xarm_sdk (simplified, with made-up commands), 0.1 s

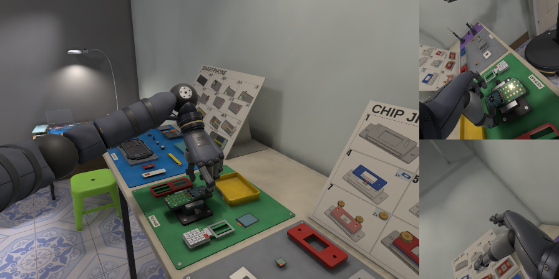R 531 -84 284, 52 85 9, 76 -51 41, 96, tips 15 -12 123, 21 106 124, 4 106 125, -13 107 122, -28 104 102. L 457 523 55, 1 0 -100, -24 97 0, 30, tips 16 -16 107, 16 -78 108, 6 -44 74, -10 -40 66, -21 -39 59. Camera 314 -10 406, 28 88 -38, 95 -30 1
right.set_servo_cartesian([530.8, -83.8, 284.2, 77.2, -65.3, 159.9])
right.set_gripper_position(850)
right.move_thumb(14.9, -12.0, 123.1)
right.move_index(21.1, 105.6, 124.2)
right.move_middle(3.9, 106.3, 125.3)
right.move_ring(-12.6, 106.7, 121.6)
right.move_little(-28.2, 104.3, 102.2)
left.set_servo_cartesian([457.4, 522.7, 54.6, -179.8, 0.5, -166.3])
left.set_gripper_position(264)
left.move_thumb(16.4, -15.8, 107.4)
left.move_index(15.9, -77.6, 107.6)
left.move_middle(6.1, -43.7, 73.8)
left.move_ring(-10.1, -39.8, 65.8)
left.move_little(-21.2, -38.6, 59.3)

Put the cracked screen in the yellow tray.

right.set_servo_cartesian([530.9, -84.1, 284.1, 77.2, -65.3, 159.9])
left.set_servo_cartesian([456.1, 525.1, 51.2, -180.2, 0.4, -166.4])
left.set_gripper_position(266)
left.move_thumb(16.3, -15.8, 107.4)
left.move_index(15.9, -77.5, 107.6)
left.move_middle(6.1, -44.0, 73.6)
left.move_ring(-10.1, -39.6, 66.0)
left.move_little(-20.9, -38.7, 59.5)
